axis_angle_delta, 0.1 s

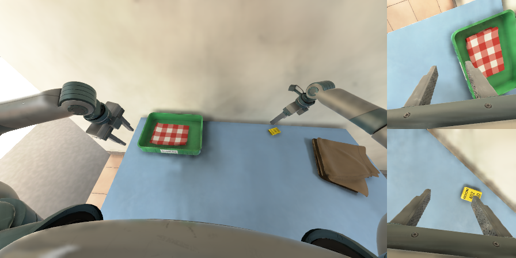R 701 -463 194, 22 10 -97, 56 -83 4, 88. L 431 335 302, 21 0 -98, 96 -20 21, 60. Base. Head 5 52. Camera 130 6 778, 61 5 -79, 9 -100 0

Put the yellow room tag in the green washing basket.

right position: 1.6 -4.0 -0.3; rotation: 0.23 0.16 -0.96 4.2; gripper: 9.3
left position: 0.0 0.0 0.0
base: 0.0 0.0 0.0
